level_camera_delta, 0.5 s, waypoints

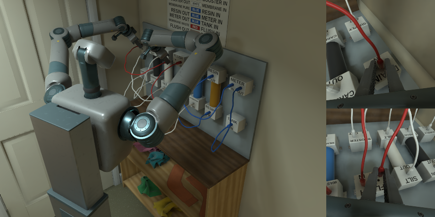R 8 598 1504, 32 71 62, -57 -38 73, 14. L -169 604 1808, 35 70 63, -57 -38 73, 22. Base. Camera 1042, -1 52 85, 100 2 0

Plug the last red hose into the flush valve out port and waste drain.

R500500500499500499486 L501500501500501500507 B500500500
